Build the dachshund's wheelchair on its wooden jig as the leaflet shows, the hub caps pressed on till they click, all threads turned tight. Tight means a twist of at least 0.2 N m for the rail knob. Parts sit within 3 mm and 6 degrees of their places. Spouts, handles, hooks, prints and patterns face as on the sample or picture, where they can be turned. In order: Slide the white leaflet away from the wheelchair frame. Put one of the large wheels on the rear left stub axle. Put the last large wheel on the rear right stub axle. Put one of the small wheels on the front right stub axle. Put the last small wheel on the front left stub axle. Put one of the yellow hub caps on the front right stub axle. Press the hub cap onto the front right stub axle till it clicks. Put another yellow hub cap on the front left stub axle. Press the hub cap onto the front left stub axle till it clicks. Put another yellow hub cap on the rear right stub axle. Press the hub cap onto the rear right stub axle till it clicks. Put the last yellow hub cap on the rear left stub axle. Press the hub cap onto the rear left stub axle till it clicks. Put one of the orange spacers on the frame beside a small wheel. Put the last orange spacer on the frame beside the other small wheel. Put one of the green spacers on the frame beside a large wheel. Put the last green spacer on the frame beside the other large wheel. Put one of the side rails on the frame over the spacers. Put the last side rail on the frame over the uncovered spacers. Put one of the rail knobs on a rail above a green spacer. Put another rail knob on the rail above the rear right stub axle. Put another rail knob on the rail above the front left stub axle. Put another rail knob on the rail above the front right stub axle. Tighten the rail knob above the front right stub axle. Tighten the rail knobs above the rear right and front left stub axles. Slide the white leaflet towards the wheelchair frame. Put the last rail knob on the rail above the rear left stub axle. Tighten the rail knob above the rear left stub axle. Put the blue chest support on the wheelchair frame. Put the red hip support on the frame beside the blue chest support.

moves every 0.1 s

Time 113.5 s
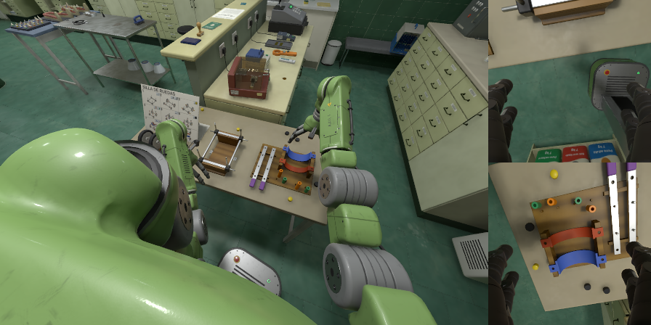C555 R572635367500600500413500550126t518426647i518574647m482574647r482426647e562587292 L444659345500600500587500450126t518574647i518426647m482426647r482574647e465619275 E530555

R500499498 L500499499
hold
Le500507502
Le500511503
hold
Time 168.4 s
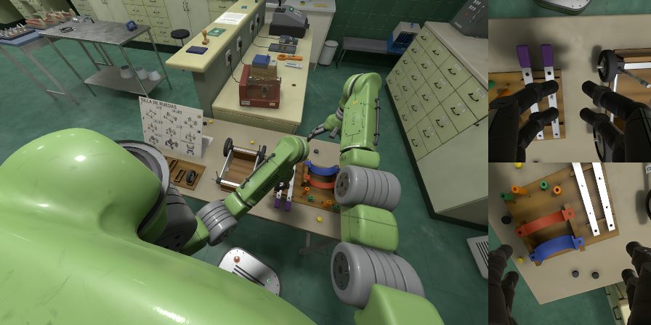C555 R589631363500600499418500557126t518426647i518574647m482574647r482426647e570584290 L535656333496600508406494533026t519521646i518479647m482479646r482521647e483621281 E530555

L483495522494502497500
L485500520494501497500
L490503514496501499500
hold
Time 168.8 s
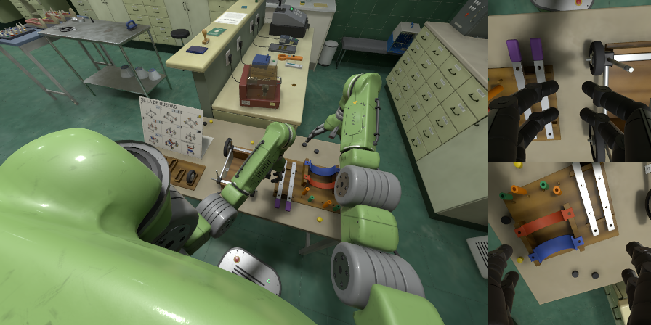C555 R589631363500600499418500557126t518426647i518574647m482574647r482426647e571584290 L530656341499600500406499535026t519521646i518479647m482479646r482521647e483619285 E530555

L499500500500500500500
hold
hold
B499498500
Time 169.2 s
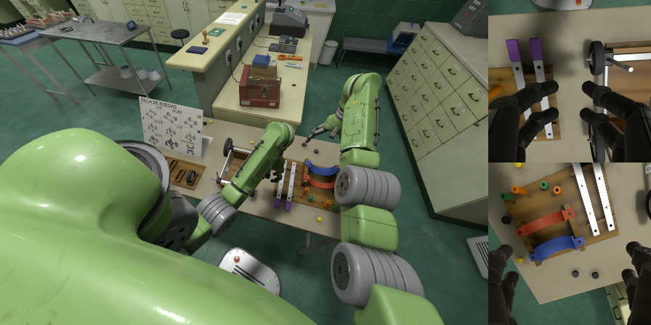C555 R589631363500600500418500557126t518426647i518574647m482574647r482426647e570584290 L530656341500600500406500535026t519521646i518479647m482479646r482521647e482619286 E530555

B497489500
B493475500
B488462500
B485453499
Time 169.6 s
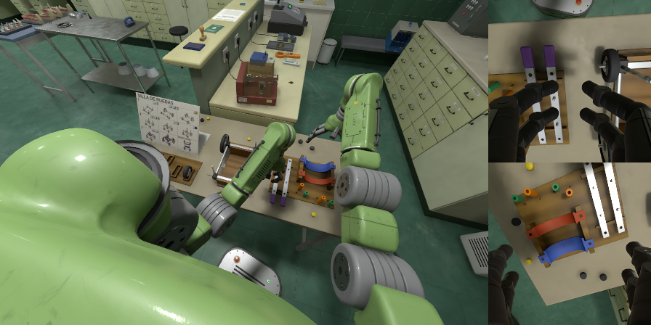C556 R590631362500600499418501557126t518426647i518574647m482574647r482426647e571584289 L532657339500600500406500535026t519521646i518479647m482479646r482521647e483619285 E530555

B485451499
B486455499
B489466499
B494481500
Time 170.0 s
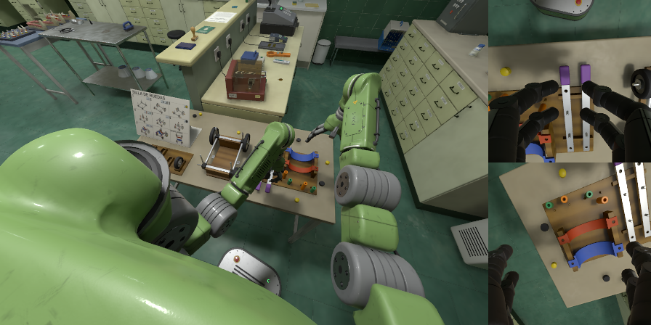C555 R588631364499600500418499557126t518426647i518574647m482574647r482426647e567584294 L529656342499600501406498535026t519521646i518479647m482479646r482521647e479619289 E530555

hold
hold
hold
hold
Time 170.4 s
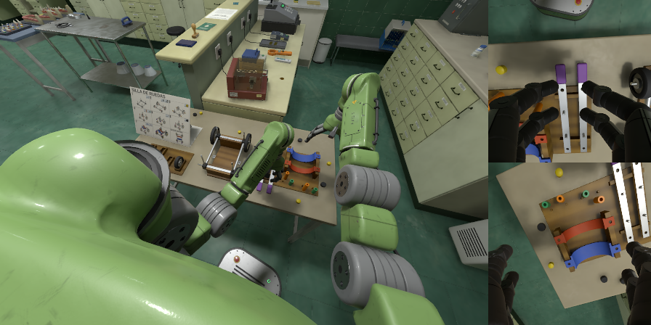C556 R589631363500600499418501557126t518426647i518574647m482574647r482426647e572584288 L531657340500600500406500535026t519521646i518479647m482479646r482521647e484619284 E530555

hold
R505498493501500500500
hold
hold
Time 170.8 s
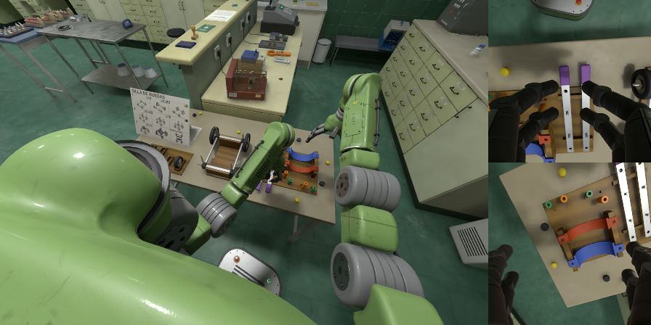C555 R589631364500600500418500557126t518426647i518574647m482574647r482426647e569585291 L530656341499600500406499535026t519521646i518479647m482479646r482521647e482619286 E530555

hold
hold
L489497507t500502500i500497500m500497500r500503500
L479495515
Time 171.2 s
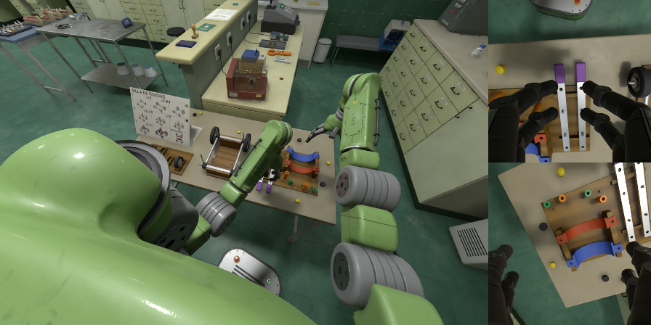C555 R589631363500600500418500557126t518426647i518574647m482574647r482426647e570584289 L527656343500600500406500535028t519522646i518478647m482478647r482522647e482619285 E530555

L470494523501499500500i500498500m500498500r500502500
L463494530
L458497533500499501500
L457498533500499501500
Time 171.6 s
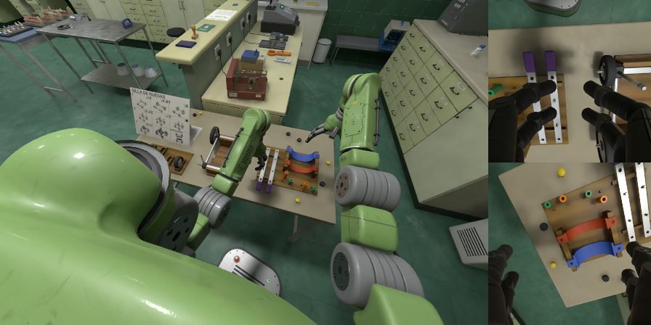C555 R589631363500600500418500557126t518426647i518574647m482574647r482426647e570584290 L510654357500600500406500534031t519523646i518477647m482477647r482523647e479616290 E530555

L457499532501499500500
L457500531501499500500
L456501529501498501500
L456502528
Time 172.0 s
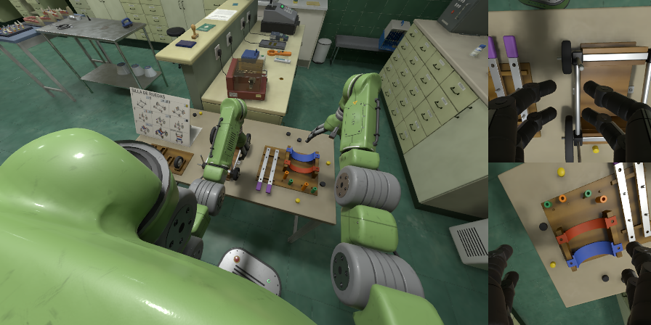C555 R589631363500600500418500557126t518426647i518574647m482574647r482426647e570584289 L491655370500600500405500532031t519523646i518477647m482477647r482523647e475615297 E530555

L455504526
L454505525501499500500
L453507523
L452508521501499501500
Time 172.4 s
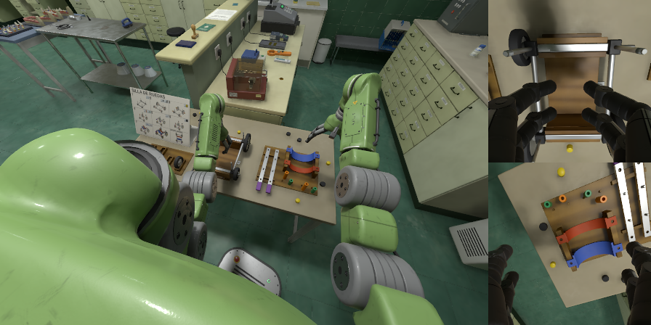C555 R589631363500600500418500557126t518426647i518574647m482574647r482426647e570584289 L470658381500600500405500531031t519523646i518477647m482477647r482523647e469615305 E530555

L451508518501499501500
L450509514501499501500
L450510510
L450511507500499500500
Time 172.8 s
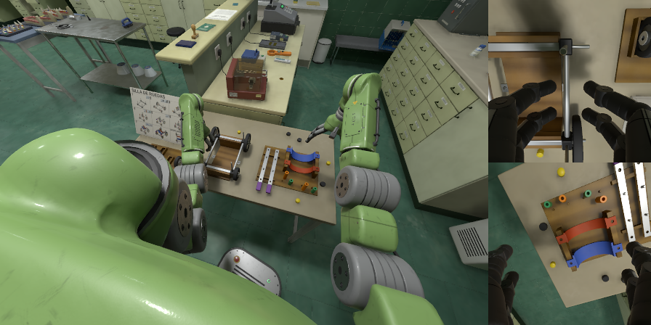C555 R589631363500600500418500557126t518426647i518574647m482574647r482426647e571584289 L448663388500600500405500530031t519523646i518477647m482477647r482523647e461615312 E530555

L449511503500498500500
L448512499
L449512493501499501500
L450512489
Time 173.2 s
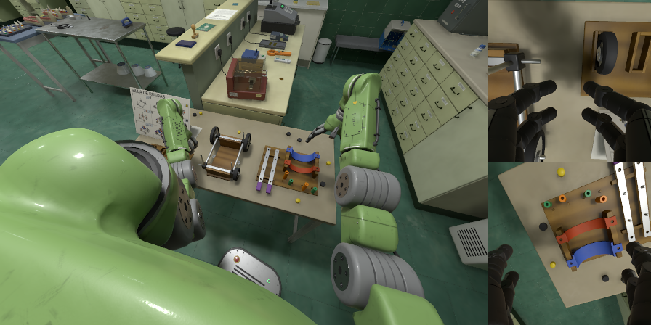C555 R589631363500600500418500557126t518426647i518574647m482574647r482426647e571584289 L426669387500600500404500528031t519523646i518477647m482477647r482523647e452615314 E530555

L455511485
L461510483500499500500
L473509486
L485507491
